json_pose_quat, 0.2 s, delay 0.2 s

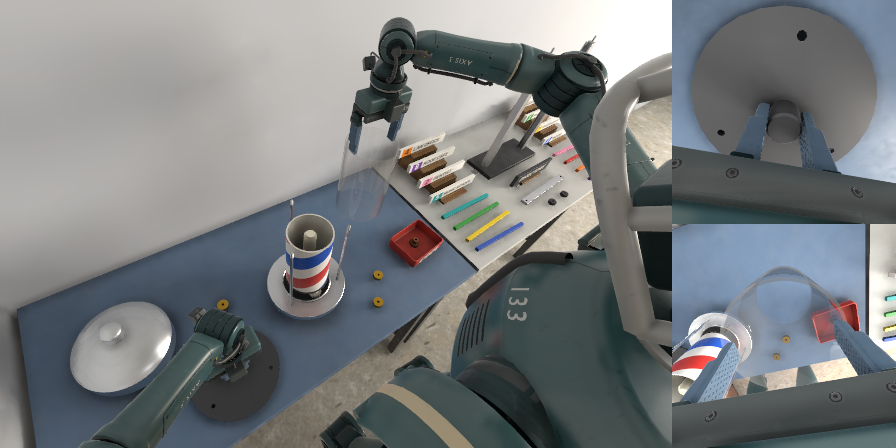R 546 -134 327, 0 0 -100, -1 -100 0, 100. L 359 309 25, 1 1 -100, 0 -100 -1, 31. Base. Camera 122 315 766, 47 -43 -77, -56 -82 11
{"right": {"position": [0.546, -0.134, 0.327], "rotation": [0.001, 1.000, -0.005, 0.001], "gripper": 0.100}, "left": {"position": [0.359, 0.309, 0.025], "rotation": [0.003, -1.000, -0.001, -0.006], "gripper": 0.031}, "base": [0.000, 0.000, 0.000]}

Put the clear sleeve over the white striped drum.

{"right": {"position": [0.525, -0.091, 0.414], "rotation": [0.001, 1.000, -0.005, 0.002], "gripper": 0.107}, "left": {"rotation": [0.005, -1.000, -0.001, -0.006], "gripper": 0.021}}
